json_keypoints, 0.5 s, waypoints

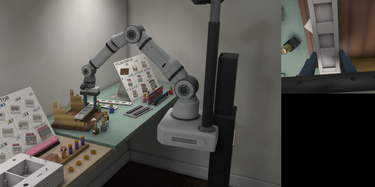R 649 -35 85, 0 0 -100, 100 8 0, 47. Camera -242 1734 807, 29 -90 -31, -95 -31 1
{"arm": {"points": [648.9, -34.5, 204.7, 615.2, -37.3, 84.7, 682.4, -31.7, 84.7]}}

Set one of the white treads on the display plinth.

{"arm": {"points": [652.1, -33.7, 197.6, 623.1, -35.8, 77.6, 681.4, -31.2, 77.7]}}
